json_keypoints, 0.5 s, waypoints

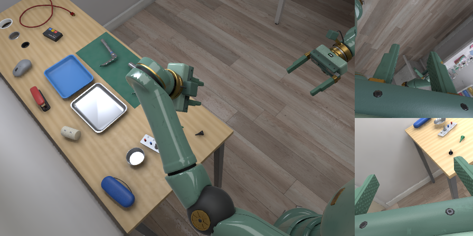R 412 -250 1104, 33 88 -35, 90 -41 -16, 110. L 573 69 1249, -9 -58 -81, 42 -76 49, 42. Camera 264 379 1874, 41 -30 -86, -73 -67 -11
{"right": {"points": [372.0, -355.4, 1145.4, 353.8, -223.9, 1114.0, 470.6, -276.9, 1093.0]}, "left": {"points": [584.0, 138.5, 1346.0, 586.6, 45.8, 1263.8, 560.4, 92.7, 1233.3]}}

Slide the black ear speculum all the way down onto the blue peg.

{"right": {"points": [373.1, -355.5, 1015.6, 354.7, -223.7, 985.4, 471.3, -276.6, 963.1]}, "left": {"points": [586.7, 139.3, 1215.4, 588.6, 46.2, 1133.6, 562.2, 93.0, 1103.1]}}
